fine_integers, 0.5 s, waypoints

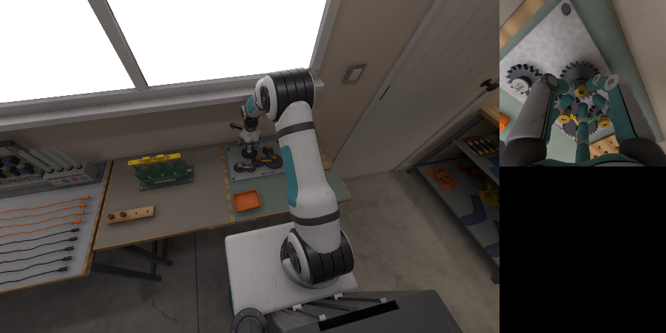R 659 33 63, 6 0 -100, 1 -100 0, 34, tips 0 -25 146, 23 -8 146, 15 20 146, -14 21 147, -24 -8 147. Base. Head -12 56. Camera 13 173 854, 54 -12 -83, -21 -98 0
65925,3314,6274,31378,181,980,3403,0,-2463,14605,2316,-841,14600,1544,1957,14619,-1427,2112,14673,-2425,-790,14681,0,0,0,-2085,9781

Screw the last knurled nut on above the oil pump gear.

65214,-5733,7847,30383,7404,753,3474,0,-2540,14624,2370,-841,14619,1560,2008,14637,-1471,2071,14688,-2394,-781,14693,-1,-2,0,-2105,9783
